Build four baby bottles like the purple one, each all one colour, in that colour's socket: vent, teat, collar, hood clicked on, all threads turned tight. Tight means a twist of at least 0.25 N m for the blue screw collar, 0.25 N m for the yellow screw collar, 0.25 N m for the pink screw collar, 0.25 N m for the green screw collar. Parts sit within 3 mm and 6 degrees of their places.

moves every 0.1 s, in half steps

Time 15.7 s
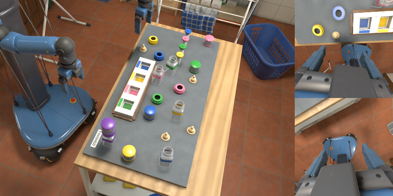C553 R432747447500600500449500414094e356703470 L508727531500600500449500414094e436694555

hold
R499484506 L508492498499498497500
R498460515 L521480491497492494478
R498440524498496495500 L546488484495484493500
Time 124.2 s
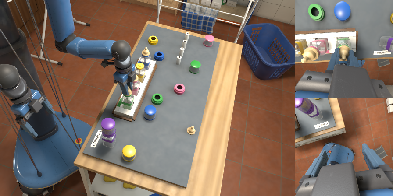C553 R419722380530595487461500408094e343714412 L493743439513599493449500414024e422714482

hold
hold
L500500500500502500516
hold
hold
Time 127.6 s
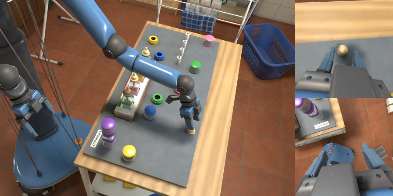C553 R419722380530595487461500408094e343714412 L569760410533592480448499415048e478694455

L500520500501498498500
L502540501
L502546501
L499544502498498499500
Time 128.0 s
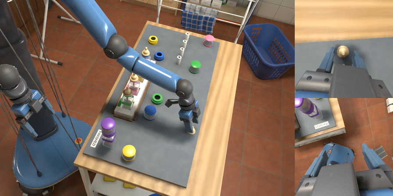C553 R420722380530595487461500408094e343714412 L569767410533592480449500414048e480692454

L499534502
L499520502
L500508500
hold
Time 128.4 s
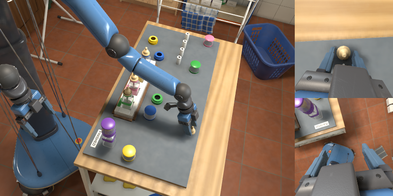C553 R420722380530595487461500408094e343714412 L569773410534592480450500414048e481691454

L500500500
L499500502500500500471
hold
hold
hold
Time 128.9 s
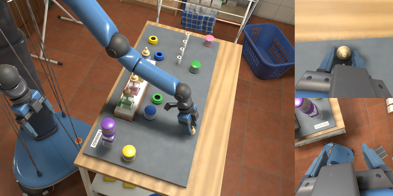C553 R420722380530595487461500408094e343714412 L569773411534592480450500414048e481691454

hold
hold
hold
hold
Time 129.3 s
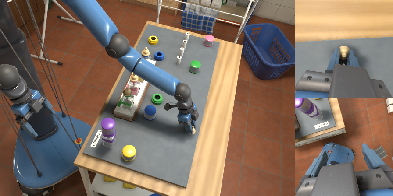C553 R420722380530595487461500408094e343714412 L569773411534592480450500414025e481691454

L492474509502504501500
L480450523502508501500
L461448545500510500500
L444454563500514500500
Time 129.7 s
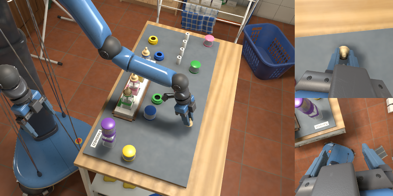C553 R420722380530595487461500408094e343714412 L563764418533592479444500417025e473699460

L435460571500516500500
L437464572500514500500
L437466572500514500500
L438468571501516503500
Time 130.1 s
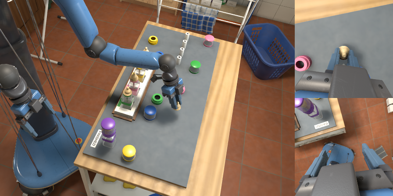C553 R419722380530595487461500408094e343714412 L549755434530592475435501424025e456709470

L438468571501516503500
L437466572500516500500
L436466574500516500500
L437466572500516500500
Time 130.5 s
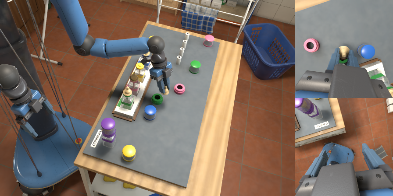C553 R420722380530595487461500408094e343714412 L535748450527592471426501433025e443713477

L437466572500514500500
L437466572501514503500
L438466573501516503500
L439468571500516500500
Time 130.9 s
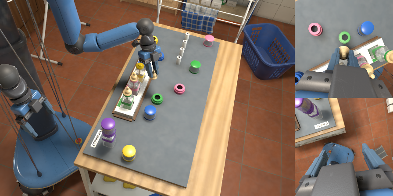C553 R419722380530595487461500408094e343714412 L522741464524592469420500440025e433714480

L438468571500516500500
L438470571502516501500
L448484560502512501500
L461498545499510502500
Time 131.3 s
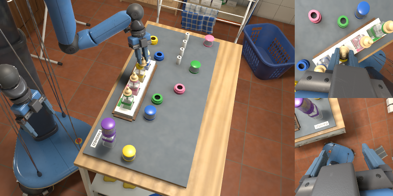C553 R419722380530595487461500408094e343714412 L508736479520592467413501450025e427714480

L478504522
L493502508
hold
hold
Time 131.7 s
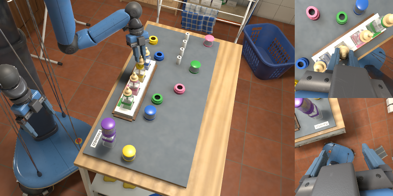C553 R420722380530595487461500408094e343714412 L507736481519592466413500451025e426714480

L500516500
L501530503501500498500
L499530502
L500522500
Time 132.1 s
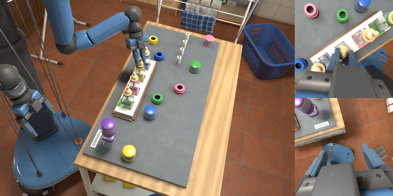C553 R419722380530595487461500408094e343714412 L507742482519592466413501451025e423714479

L500512500
hold
hold
L500500500502500501516
hold
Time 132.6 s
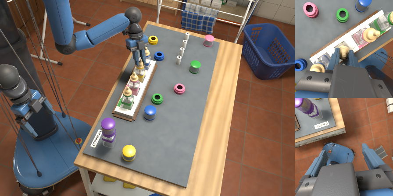C553 R419722380530595487461500408094e343714412 L507742482519592467413501451026e423714479

hold
hold
L500494500
L500468500498498499500
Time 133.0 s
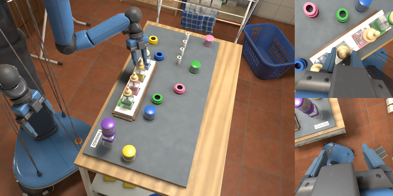C553 R420722380530595487461500408094e343714412 L507741482519592467413501451041e423714479

L500438500499496497500
L504420509501488489500
L511418518503476483536
L517450528503458495500
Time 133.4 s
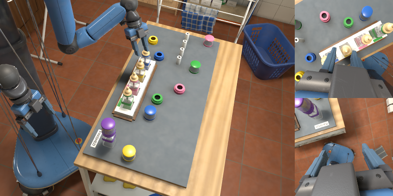C553 R420722380530595487461500408094e343714412 L508726484530591470418508443041e426714480

L521488537503444511500
L525512541502440517500
L527520542502438517500
L527520542502438517500
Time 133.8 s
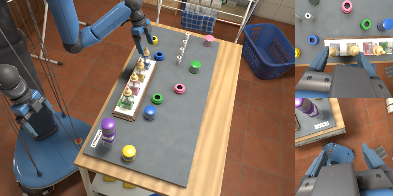C553 R420722380530595487461500408094e343714412 L514727493529595487457501410077e431714481

L525520541502440517500
L522520542503438515500
L524520543502438513500
L524520543500438512500
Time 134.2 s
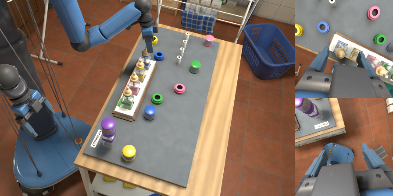C553 R419722380530595487461500408094e343714412 L518731502522598499497500400077e439713484

L524520543499438511500
L527520542499438511500
L526520544497436510500
L524520543495436509500
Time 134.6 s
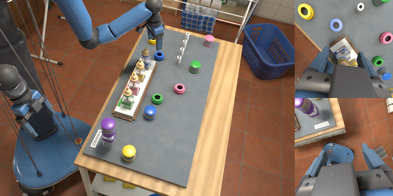C553 R420722380530595487461500408094e343714412 L525737513511599506550499414077e448711487

L524520543495438509500
L527520542494438506500
L527522542494438506500
L524530543492438507500
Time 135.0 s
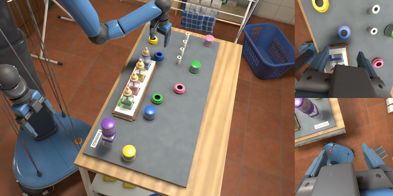C553 R419722380530595487461500408094e343714412 L530742523502600504585500447077e457708492

L523544540491442504500
L517570530495458502500
L509588517497474501500
L503584506498488499500
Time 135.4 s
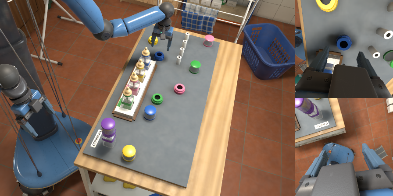C553 R420722380530595487461500408094e343714412 L534758528499600499596500473077e461706496

L500568500
L498538499
hold
L500500500
hold
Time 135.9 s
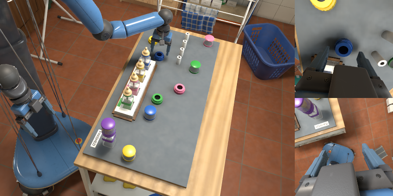C553 R420722380530595487461500408094e343714412 L534765528500600499596500474077e461706496

L498504499
L498524499
L498544499
L500542500502502501500
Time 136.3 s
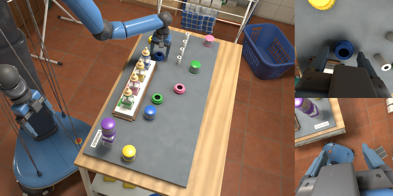C553 R419722380530595487461500408094e343714412 L533771528500600499596500473077e461706496

L500532500
L500516500
hold
hold
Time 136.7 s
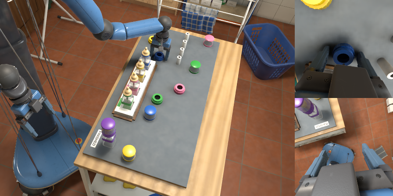C553 R420722380530595487461500408094e343714412 L534775528500600500596500473077e461706496

L498500499500500500467
hold
hold
hold
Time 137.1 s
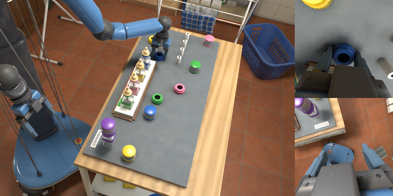C553 R420722380530595487461500408094e343714412 L533775528500600500596500473056e461706496

hold
hold
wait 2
L500480500
L500464500
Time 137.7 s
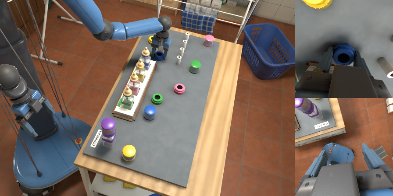C553 R420722380530595487461500408094e343714412 L533775528500600500596501473056e461706496

L500474500498500499500
L500490500
hold
hold
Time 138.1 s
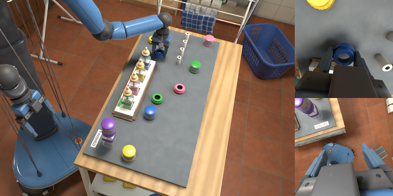C553 R419722380530595487461500408094e343714412 L533770528500600499596500473056e461706496

R500498500
R500490500e500490500 L500490500e498490499
R500476500e500474500 L500474500e498476499
R500466500e499464502 L499466502e498466499
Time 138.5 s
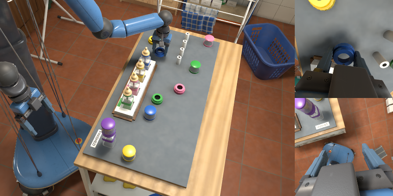C553 R420718380530595487461500408094e343712412 L534766528500600500596500473056e461703496

R498468499e497468501 L497468501e498468499
R497482501e497480501 L498482499e498480499
hold
hold
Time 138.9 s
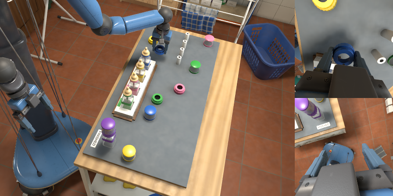C553 R419715380530595487461500408094e342707412 L533763528500600499596500473056e460699496

hold
hold
R500498500 L500492500
L500466500501498498500
